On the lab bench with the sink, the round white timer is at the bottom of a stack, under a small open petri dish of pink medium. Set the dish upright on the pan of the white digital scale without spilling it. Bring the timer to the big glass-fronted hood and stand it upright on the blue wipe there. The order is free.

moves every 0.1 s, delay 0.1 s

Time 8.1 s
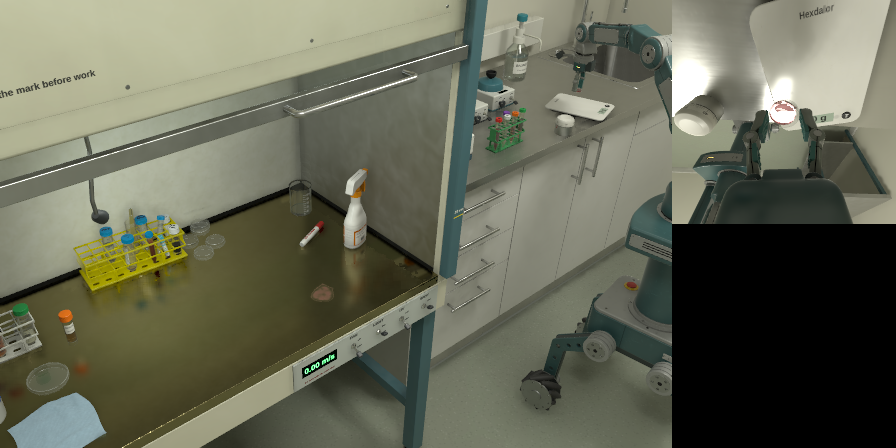C533 R721733833500600499570500572034

R511519520
R506522511
R503524505
R501523501
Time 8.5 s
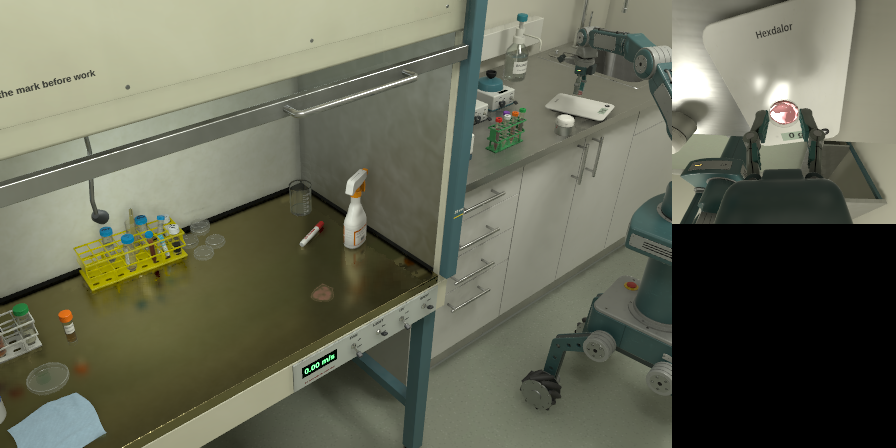C533 R726743843500600500570500572034

R500518498
R500511498
hold
R500500498
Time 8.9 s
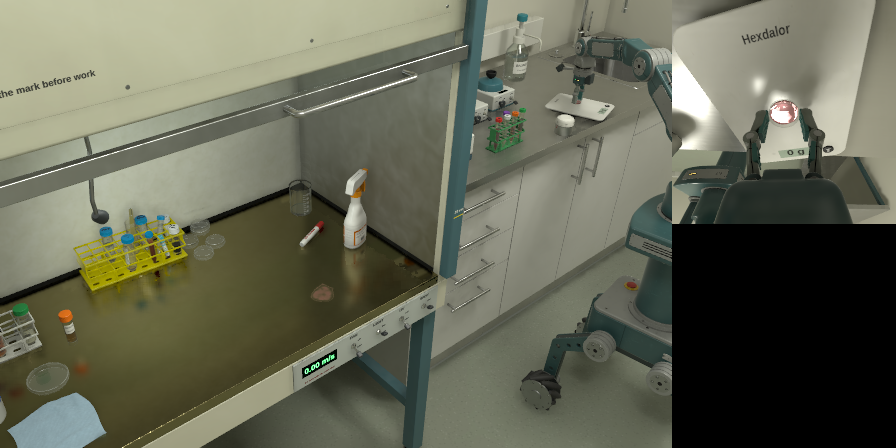C533 R727751843500600500570500572034

hold
R500498499
hold
hold
